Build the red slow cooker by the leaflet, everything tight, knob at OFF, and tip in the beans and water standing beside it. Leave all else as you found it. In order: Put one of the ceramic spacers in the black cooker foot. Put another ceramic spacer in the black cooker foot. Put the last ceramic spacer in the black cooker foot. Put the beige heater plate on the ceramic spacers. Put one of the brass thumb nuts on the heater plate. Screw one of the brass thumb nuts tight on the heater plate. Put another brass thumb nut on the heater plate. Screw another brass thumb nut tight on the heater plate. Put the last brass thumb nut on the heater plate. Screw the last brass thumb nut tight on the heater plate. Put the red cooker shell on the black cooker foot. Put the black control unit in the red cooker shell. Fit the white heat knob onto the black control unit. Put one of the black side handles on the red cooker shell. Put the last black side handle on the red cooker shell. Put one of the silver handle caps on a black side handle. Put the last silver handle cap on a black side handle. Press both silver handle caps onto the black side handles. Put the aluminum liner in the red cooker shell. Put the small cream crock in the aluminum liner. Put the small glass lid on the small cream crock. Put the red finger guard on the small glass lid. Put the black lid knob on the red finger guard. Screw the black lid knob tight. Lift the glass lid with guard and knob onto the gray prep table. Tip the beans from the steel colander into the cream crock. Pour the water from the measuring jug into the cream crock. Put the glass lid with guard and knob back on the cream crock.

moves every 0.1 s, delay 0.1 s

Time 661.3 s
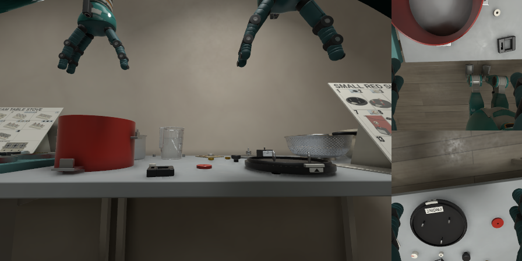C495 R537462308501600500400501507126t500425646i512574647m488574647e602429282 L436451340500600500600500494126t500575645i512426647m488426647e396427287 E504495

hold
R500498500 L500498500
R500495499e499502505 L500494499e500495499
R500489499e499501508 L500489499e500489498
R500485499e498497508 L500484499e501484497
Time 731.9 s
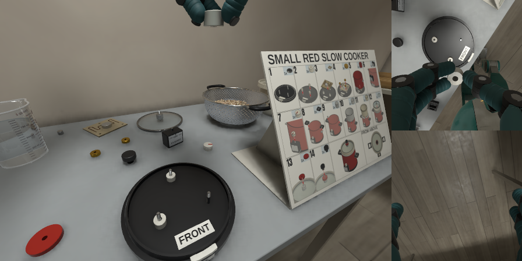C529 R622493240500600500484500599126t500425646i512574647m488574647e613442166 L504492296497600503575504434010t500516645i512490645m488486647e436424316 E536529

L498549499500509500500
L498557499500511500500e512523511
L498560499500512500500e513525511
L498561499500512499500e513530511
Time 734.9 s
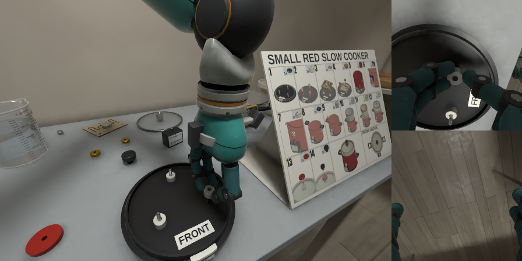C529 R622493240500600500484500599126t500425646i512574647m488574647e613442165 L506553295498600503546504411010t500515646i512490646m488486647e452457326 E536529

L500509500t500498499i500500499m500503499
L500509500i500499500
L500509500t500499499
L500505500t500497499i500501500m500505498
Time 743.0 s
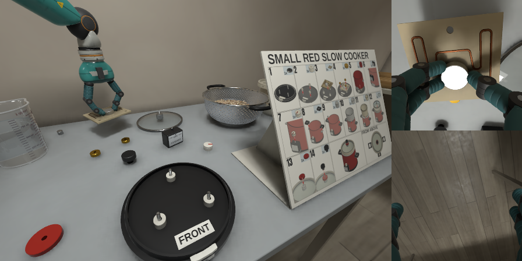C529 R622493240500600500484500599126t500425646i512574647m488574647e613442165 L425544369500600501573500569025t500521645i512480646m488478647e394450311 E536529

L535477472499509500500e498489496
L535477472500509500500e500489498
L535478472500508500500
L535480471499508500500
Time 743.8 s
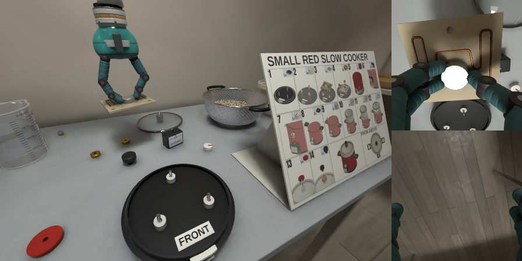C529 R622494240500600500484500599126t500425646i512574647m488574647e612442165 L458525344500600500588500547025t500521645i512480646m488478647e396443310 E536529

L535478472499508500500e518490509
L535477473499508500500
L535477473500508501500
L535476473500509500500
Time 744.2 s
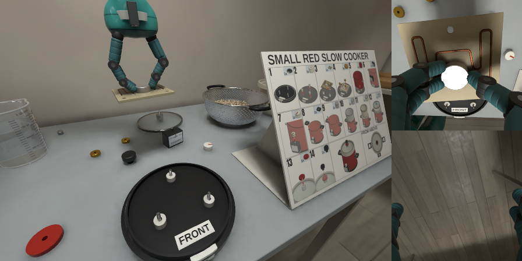C529 R622493240500600499484500599126t500425646i512574647m488574647e613442166 L471516334500600500593500538025t500521645i512480646m488478647e402440313 E536529

L535478472499509500500
L535478472499508500500
L535478472500508500500e532486506
L535478473500509500500e534484504
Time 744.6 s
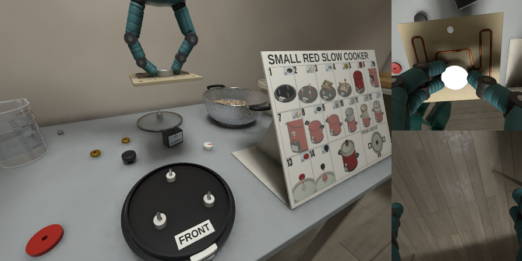C529 R622493240500600500484500599126t500425646i512574647m488574647e613442165 L487506322500600500597500526025t500521645i512480646m488478647e414435317 E536529

L535478473500508500500e535483502
L534479473500508500500
L533478474500508500500
L530481477499507500500
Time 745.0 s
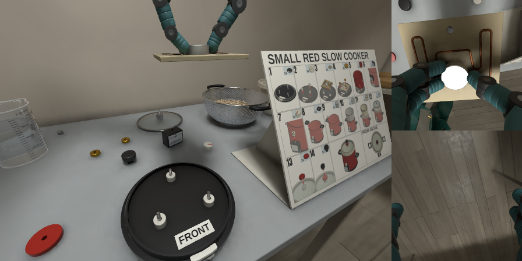C529 R622493240500600500484500599126t500425646i512574647m488574647e613442165 L503496309499600500599501512025t500521645i512480646m488478647e432427318 E536529

L525484480499506500500
L519488486500505499500
L513492490
L506496495500501500500
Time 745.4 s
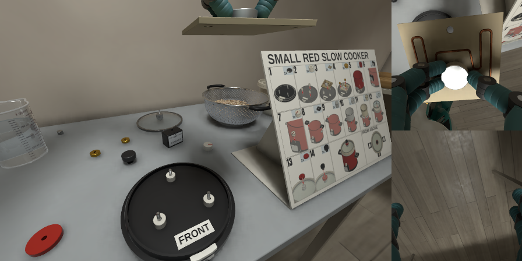C529 R622493240500600500484500599126t500425646i512574647m488574647e613442165 L513490302499600500600501504025t500521645i512480646m488478647e440425317 E536529

Li500510496m500513495
hold
hold
B499499505
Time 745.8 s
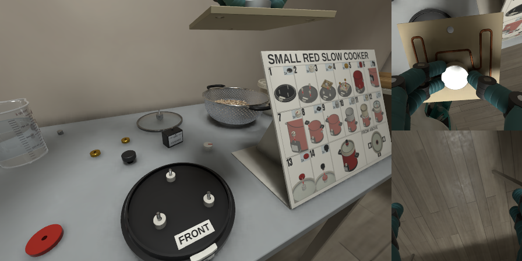C529 R622493240500600500484500599126t500425646i512574647m488574647e613442165 L514489300499600500600501503024t500521645i512480646m488479646e442424317 E536529

B497496518
B495492536
B493489551
B492488559
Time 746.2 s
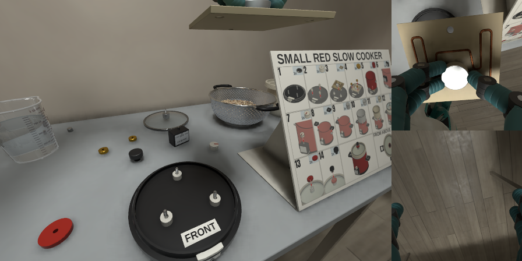C529 R622493240500600500484500599126t500425646i512574647m488574647e613442165 L514489300500600500600500503024t500521645i512480646m488479646e442424317 E536529

B492487560
B493489552
B494492538
B497496519
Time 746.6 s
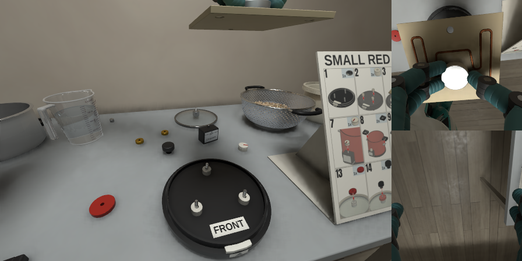C529 R622493240500600500484500599126t500425646i512574647m488574647e613442166 L514489300500600500600500503024t500521645i512480646m488479646e442424317 E536529

hold
hold
hold
hold
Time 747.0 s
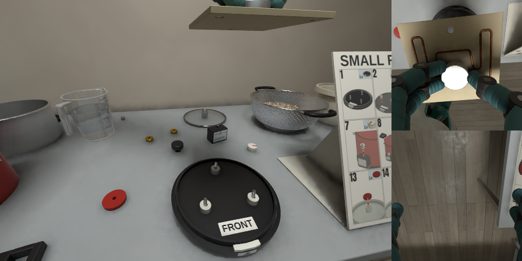C529 R622493240500600500484500599126t500425646i512574647m488574647e613442165 L514489300500600500600500503024t500521645i512480646m488479646e442424317 E536529

hold
L500507500
L500515500
L499524500
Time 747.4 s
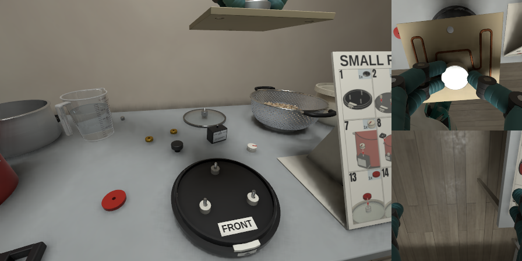C529 R622493240500600500484500599126t500425646i512574647m488574647e613442166 L514491300499600500600501503024t500521645i512480646m488479646e443426318 E536529

L499529500
L499536500
L500540500
L499543500e508515506
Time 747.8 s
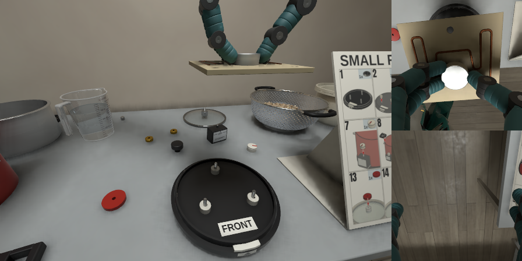C529 R622493240500600500484500599126t500425646i512574647m488574647e613442166 L514503300499600500600501503024t500521645i512480646m488479646e444430320 E536529

L499544500
L499544499
L499544499
L499542500
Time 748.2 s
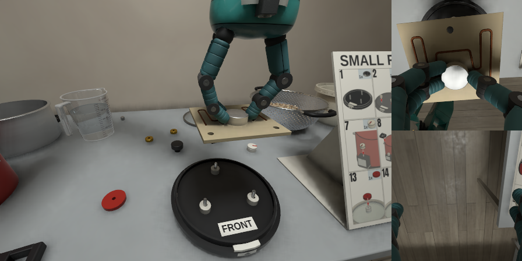C529 R622493240500600500484500599126t500425646i512574647m488574647e613442165 L514522300499600500600501503024t500521645i512480646m488479646e448438323 E536529

L499540501
L500535500t500487496
L500529500
L500521500e506509501
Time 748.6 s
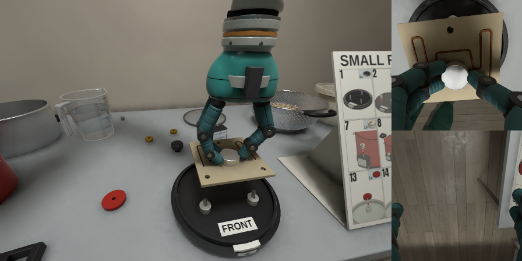C529 R622493240500600500484500599126t500425646i512574647m488574647e613442165 L513541300499600500600501503025t500521645i512480646m488479646e452450325 E536529

L499514500
L500507500
hold
hold
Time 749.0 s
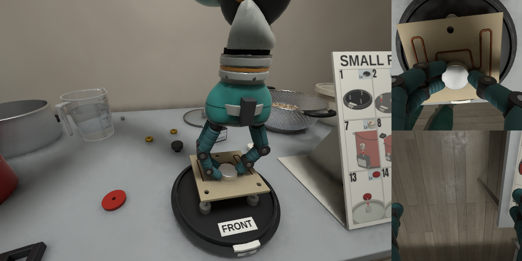C529 R622493240500600500484500599126t500425646i512574647m488574647e613442165 L513546300499600500600501503025t500521645i512480645m488479646e454451325 E536529

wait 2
L499505503501501499500
L498510506501501498500
L498511505501500498500
L500508502
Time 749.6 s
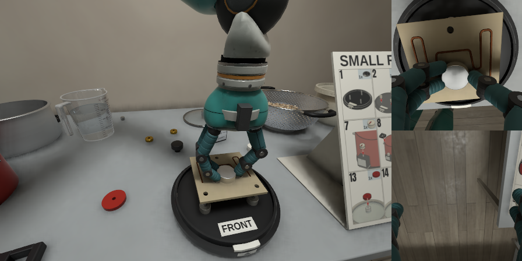C529 R622493240500600500484500599126t500425646i512574647m488574647e613442166 L513549302501600501600499503025t500521645i512480645m488479646e453453326 E536529

L500507499
L500507499
L500508500
L500509500
